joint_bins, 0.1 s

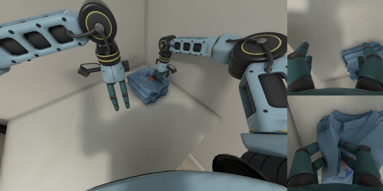R joints 110 27 -124 67 -60 76 92, 579 -194 861, -3 6 -100, -47 88 6, 13, tips 18 -21 129, 19 8 125, -19 14 127, -19 -14 128. L joints 113 26 -86 105 -67 97 87, 385 38 1000, 0 0 -100, 99 11 0, 112, tips 19 66 131, 19 -66 131, -19 -66 131, -19 66 131. Torso joints 582. Base. Camera 130 -13 1277, 63 -10 -77, -16 -99 0

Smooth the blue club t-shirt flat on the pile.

128 128 128 128 128 128 128 137 128 116 129 128 143 129 128 143 129 128 113 129 128 128 128 128 128 128 128 255 128 128 128 128 128 128 128 128 128 128 128 128 128 128 128 128
